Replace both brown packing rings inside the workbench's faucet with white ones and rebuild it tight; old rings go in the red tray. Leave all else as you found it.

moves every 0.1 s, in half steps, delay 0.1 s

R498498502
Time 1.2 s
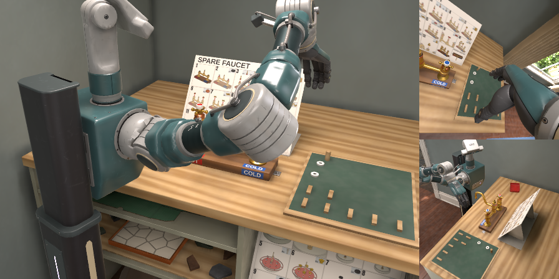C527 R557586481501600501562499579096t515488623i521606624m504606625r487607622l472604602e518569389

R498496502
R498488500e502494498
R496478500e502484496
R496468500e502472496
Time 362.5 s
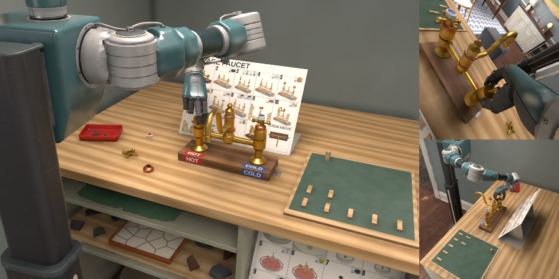C527 R495633541500600500489500401030t515523624i525567626m507569625r490540561l479540555e522558496

R496500498500604500500i498490497r500500497l500500498e536510460
R496500498500604498500
R496500500500604498500r500501497l500501498e544502442
R498500500502604500500
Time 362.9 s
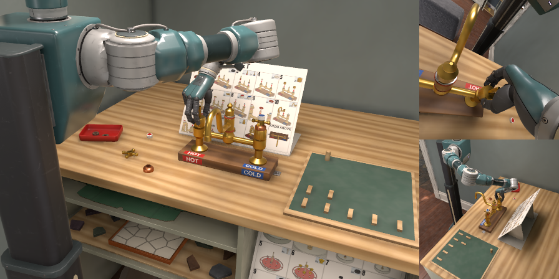C527 R495633540501600499423500436030t514523624i524567626m506569625r491540558l479540553e531560486

R498500500502604500500
R498500500502604498500t503518496r499501499l500501499
R498500500500604498500e541484418
R500500500502604498500
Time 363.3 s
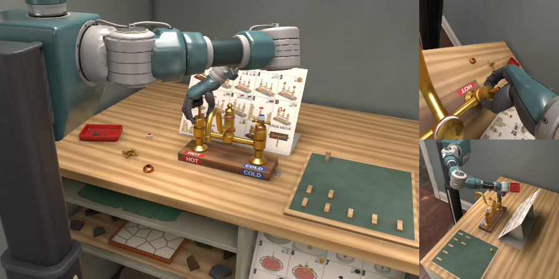C527 R494633540500600499400500498030t515523624i524567626m506569625r490541557l479541552e539560473

R500500498502596498500r500501499l500501499
R500500498502584498500e516474447
R502502498500576498500e507462469
R502502498500566498500
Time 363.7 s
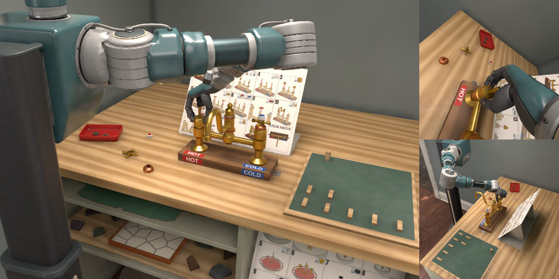C527 R494633541500600499421500561030t515523625i525568626m506569625r490542556l478542551e544555460

R500502496500558498500
R500502496500554496500e504502484
R500502496500556496500e506530481
R500502496500562498500e508542481
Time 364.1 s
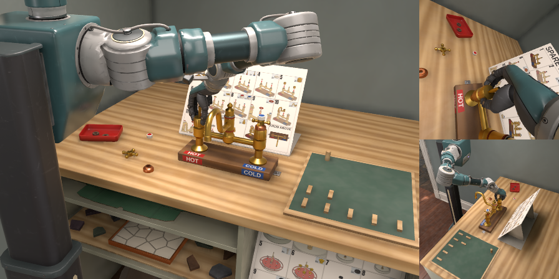C527 R494633541499600500459500591030t515524625i525568626m506569625r490542556l478542551e545553455

R500502496498566498500
R500502496498572496500
R500502498500584496500t502516496i498488497m500490497r500501500
R500502496500596496500e484516559
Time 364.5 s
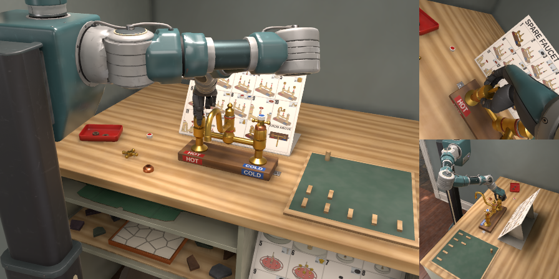C527 R494633541499600500512500599030t516524625i525568626m507570625r490543556l478542551e545559457

R500500496498602496500
R500500498498604496500
R500500496498604498500e458520590
R500500496498604498500
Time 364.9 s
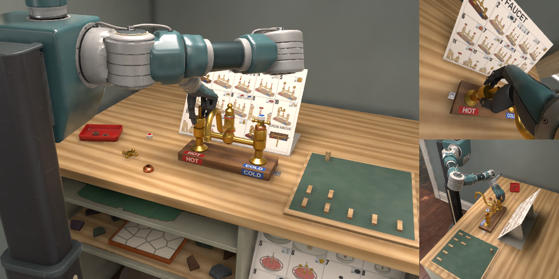C527 R494633541499600501577501564030t517523625i525568626m507569625r490543556l478542551e538563474

R498500496498604498500e451524579
R498500496498606498500t499518495m499492497e452516571
R498500496498604498500e453492565
R498500496498596498500e453464561
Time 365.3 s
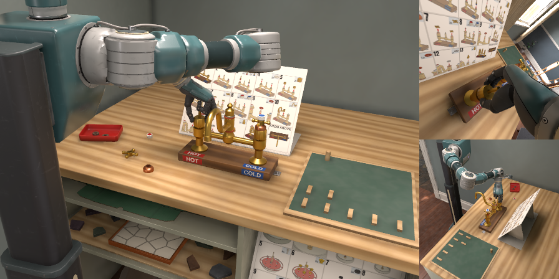C527 R495633541499600500600501492030t517522625i525567626m507568625r490543556l478542551e528565489

R498498496498562498500
hold
hold
hold
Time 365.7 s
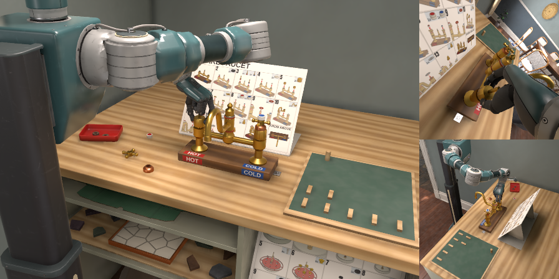C527 R495633541500600500594500465030t516522624i524566626m507568625r490543556l478542551e525561494

R496498498500500500500
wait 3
Rt500516497i498492498m500494498
Rt500507499i499497499m500497499
Rt500499500i500501500m500501500
Rt500499500
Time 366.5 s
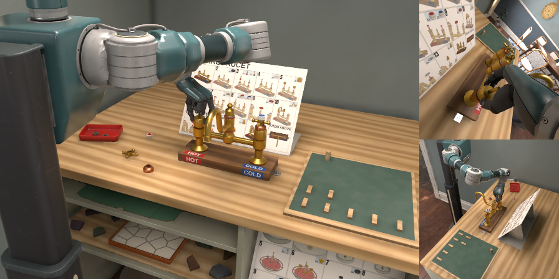C527 R495633541500600500593500464032t516521625i524567626m507569625r490543556l478542551e524561494

Rt500498500i500501500m500502500
Rt499498500i500502500m500502500
Rt499496500i500505500m500504500
Ri500507500m500504500r500500503l500500503
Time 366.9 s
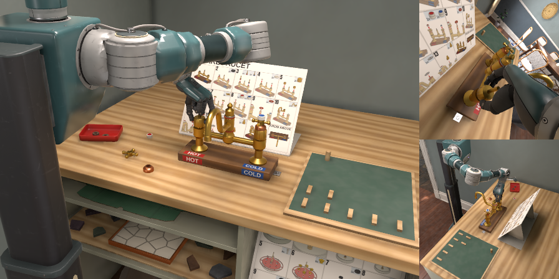C527 R495633541500600500594500465038t516518625i525570626m507572625r490543556l478542551e524561494

Rt500499500i499505500m500504500r500498506l501498505
Rt500501500r500499504l501498506
R498498498500496500500t500502500r500498505l500499503
R498500498500464500500r500499504l500500502e509472493
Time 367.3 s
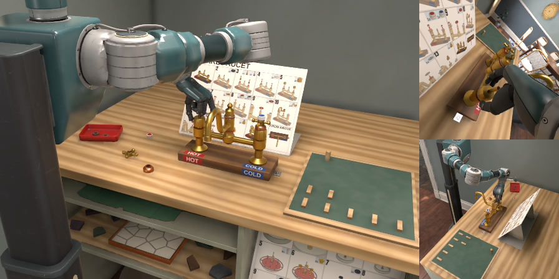C527 R495633541500600500594500466043t515517625i524575626m507575625r490542562l479540557e524561494

R498500498500424500500r500498503l500500502e521456476
R496498498500402500500r500500502
R496498496500398502500r500500502
R498496498500396502500l500499501
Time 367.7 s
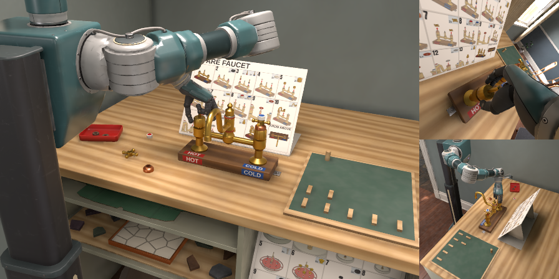C527 R494633541500600499596500529042t515518625i524575626m507575625r490540565l478540558e531555486

R498500498500396500500e551486421
R496500498502396500500
R496500500502396502500
R498502498500396502500l501500500e538494405
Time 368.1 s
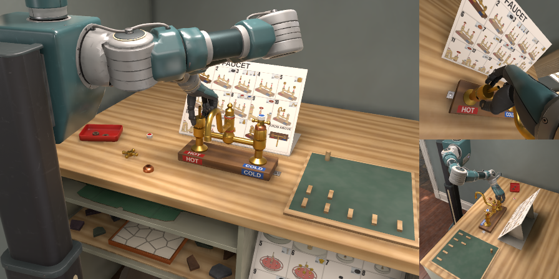C527 R494633540500600499556500583042t515518625i524575626m507575625r490540566l478539559e538552474

R498500498500398502500
R498498500502410502500
R500498500502428502500e505478470
R500498500500438502500
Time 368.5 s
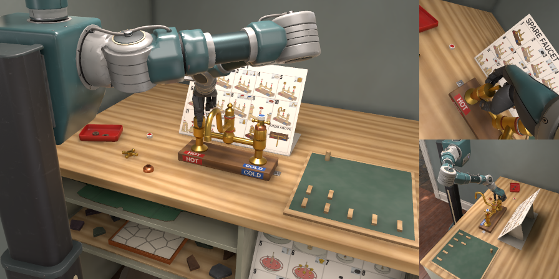C527 R494633540501600499489501599042t515518625i524575626m507575625r490540566l479539559e544551459

R498498502500442502500
R500498502500448502500e495482508
R500498500500452500500e502510498
R496500498502454500500e507536493
